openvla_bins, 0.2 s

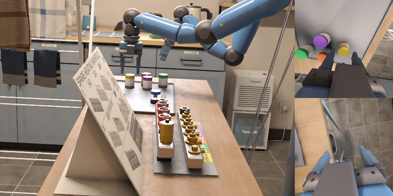R 75 -206 2211, -39 89 25, 2 -26 96, 94. L -73 -116 1909, -5 96 26, -100 -5 -1, 55. Base. Camera 1338, 5 -96 -27

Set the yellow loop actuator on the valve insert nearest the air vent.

128 128 128 128 128 128 255 127 141 132 128 128 128 149 128 128 128
